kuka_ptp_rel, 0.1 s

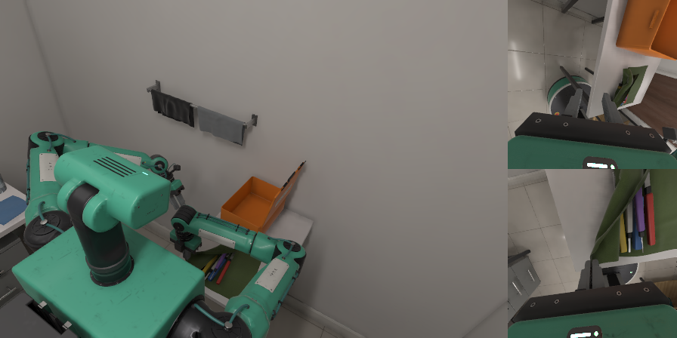R joints 70 4 -92 105 69 -92 101, 396 114 76, 1 0 -100, 2 -100 0, 2. L joints 98 62 -116 106 -64 53 -150, 544 269 128, 0 -50 -87, 1 -87 50, 39. Torso joints 654. Base. Camera -138 -368 1063, 72 33 -61, 49 -87 10

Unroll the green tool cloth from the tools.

R: PTP_REL {A1 -0.19, A2 -1.10, A3 -0.62, A4 -1.38, A5 -0.07, A6 -0.50, A7 -0.03}
R: GRIP(2.9)
L: PTP_REL {A1 -0.15, A2 -0.32, A3 0.14, A4 -0.45, A5 0.16, A6 0.06, A7 -0.15}
